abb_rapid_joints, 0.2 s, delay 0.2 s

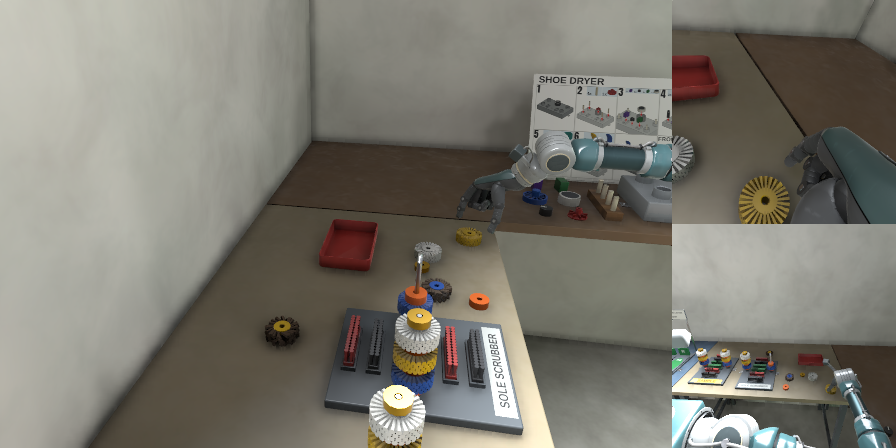R joints 125 107 -124 104 63 -54 61, 455 -533 53, 27 26 -93, 68 -73 0, 52, tips 15 1 124, 15 93 126, 6 43 74, -10 40 66, -22 39 59. Torso joints 593. Base. Camera 649 488 538, 12 -88 -45, -99 -13 1
MoveAbsJ [125.1,106.5,-123.9,104.4,63.1,-53.6,60.7], vmax, fine, tool0;
g_MoveTo 52.2;
Set_thumb [15.3,0.8,124.5];
Set_index [14.9,92.8,125.6];
Set_middle [6.2,43.3,73.7];
Set_ring [-9.8,40.4,65.9];
Set_little [-21.6,39.2,59.1];
Set_torso [592.7];
Set_base [0.0,0.0,0.0];

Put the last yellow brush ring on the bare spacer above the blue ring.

MoveAbsJ [118.3,103.3,-125.3,103.3,60.5,-46.2,66.7], vmax, fine, tool0;
g_MoveTo 41.8;
Set_thumb [15.3,8.7,124.4];
Set_index [15.0,86.4,125.5];
Set_middle [6.2,43.3,73.8];
Set_ring [-9.8,40.1,65.7];
Set_little [-21.2,39.4,58.7];
Set_base [0.0,-0.1,0.0];
